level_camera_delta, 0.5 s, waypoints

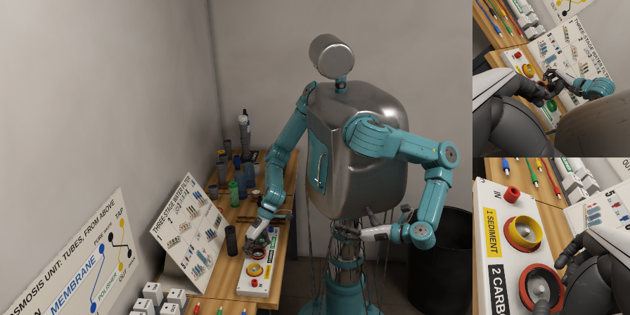R -8 969 1224, 0 100 0, -84 0 -55, 30, tips 16 16 107, 16 77 108, 6 44 74. L 325 798 1146, -39 -3 92, 87 -34 35, 96, tips 15 12 123, 21 -106 124, 4 -106 125. Base. Camera 1017, -4 42 91, 100 9 0

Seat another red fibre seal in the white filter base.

R500503500500431500501t500500500i500500500m501500500 L500500499t500500500 B500500500
